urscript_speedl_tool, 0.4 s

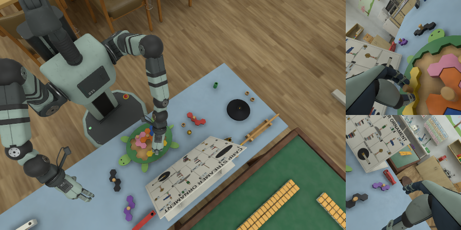R -341 839 35, 0 100 0, 73 0 -68, 81, tips 13 -11 103, 20 89 104, 5 90 105, -8 33 56. L -79 1037 235, 0 100 -7, 10 7 99, 20, tips 12 -23 105, 20 -56 106, 5 -56 105, -8 -34 53. Base. Camera 1797, 0 93 37, 100 0 0

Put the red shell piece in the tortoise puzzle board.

speedl(in_tool([0.000, 0.000, 0.000, 0.00, 0.00, 0.00]), a=5) # right
rq_move(0) # right
set_thumb([0.000, 0.000, 0.000]) # right
set_index([0.000, 0.000, 0.000]) # right
set_middle([0.000, 0.000, 0.000]) # right
set_ring([0.000, 0.000, 0.000]) # right
speedl(in_tool([-0.001, -0.001, -0.023, 0.00, 0.00, 0.00]), a=5) # left
rq_move(179) # left
set_thumb([0.002, 0.008, 0.000]) # left
set_index([0.000, -0.008, -0.001]) # left
set_middle([0.000, -0.008, 0.000]) # left
set_ring([0.000, 0.000, 0.004]) # left
set_base([0.000, 0.000, 0.000])
